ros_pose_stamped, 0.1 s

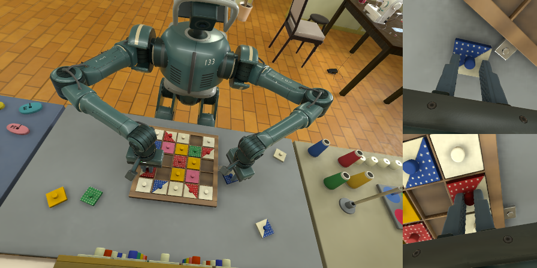R 482 -106 36, 0 0 -100, 0 -100 0, 13. L 456 215 29, 0 -1 -100, -90 -43 0, 29. Base. Camera 766 7 704, -58 9 -81, -7 98 16
right_pose: {position: {x: 0.4823, y: -0.1061, z: 0.0360}, orientation: {x: 1.000, y: 0.000, z: -0.002, w: 0.001}}
right_gripper: {position: 0.0130}
left_pose: {position: {x: 0.4561, y: 0.2150, z: 0.0293}, orientation: {x: 0.846, y: -0.533, z: 0.001, w: 0.003}}
left_gripper: {position: 0.0285}
base: {forward: 0.0000, left: 0.0000, turn_left: 0.000}

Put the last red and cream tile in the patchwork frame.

right_pose: {position: {x: 0.4825, y: -0.1062, z: 0.0332}, orientation: {x: 1.000, y: 0.000, z: -0.002, w: 0.002}}
right_gripper: {position: 0.0001}
left_pose: {position: {x: 0.4563, y: 0.2149, z: 0.0248}, orientation: {x: 0.846, y: -0.534, z: 0.000, w: 0.003}}
base: {forward: -0.0001, left: 0.0000, turn_left: 0.000}
